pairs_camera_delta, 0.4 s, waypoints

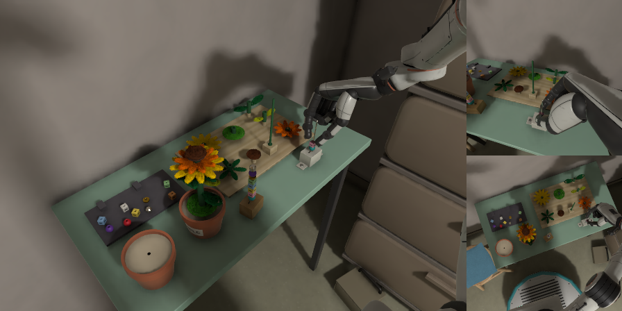R 215 -52 838, -37 86 35, -63 -51 58, 4, tips 21 48 177, 22 85 178, 9 62 105, -14 57 94, -30 56 84. Base. Camera 1368, -2 -74 -67

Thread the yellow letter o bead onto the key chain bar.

position x=-34 y=-17 z=-64 rotation rx=+0.9 ry=-2.4 rz=-3.7 grip=-4 thumb thumb_x=+0 thumb_y=+3 thumb_z=-1 index index_x=+0 index_y=-3 index_z=-1 middle middle_x=-1 middle_y=+0 middle_z=-2 ring ring_x=+0 ring_y=+0 ring_z=-2 little little_x=+1 little_y=+0 little_z=-1 | base forward=+0 left=+0 turn_left=+0.0
